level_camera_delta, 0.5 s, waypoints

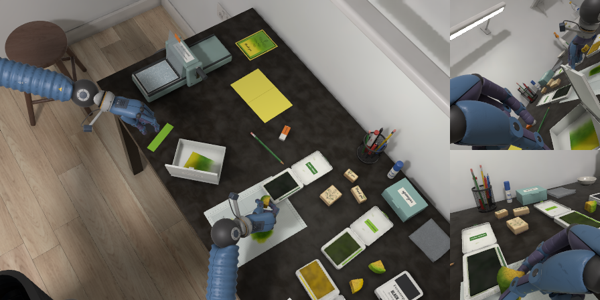R 185 1491 612, 14 66 73, 98 -1 -19, 10, tips 16 23 144, 15 59 142, 7 36 75, -9 33 63. L -193 1384 821, 53 85 -10, -83 53 16, 22, tips 16 -15 145, 15 -69 142, 6 -34 79, -9 -31 70. Camera 1568, 3 88 48, 100 -4 0

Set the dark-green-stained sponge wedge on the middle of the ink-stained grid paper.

R472546466500500501491t499504500i501496498m501499498r500500500 L500500500500500500501t499501500m500500501r500499500
